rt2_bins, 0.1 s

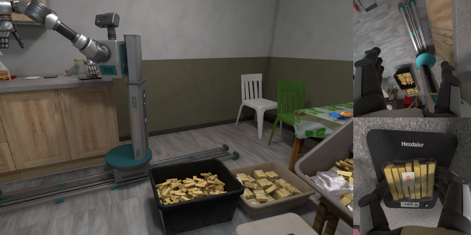R 393 -288 949, 0 0 -100, -64 76 0, 90, tips 0 -57 145, 23 50 147, 0 51 147, -23 51 146. L 591 339 1214, 0 0 -100, 0 -100 0, 126, tips 0 76 145, 23 -74 147, 0 -74 147, -23 -74 147. Base. Camera -562 1682 1205, 6 -94 -33, -100 -6 0

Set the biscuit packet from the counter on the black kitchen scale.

0 128 128 128 128 128 128 71 128 126 128 128 129 128 128 129 128 128 129 128 128 128 128 128 128 128 0 128 128 128 128 128 128 128 128 128 128 128 128 128 128 128
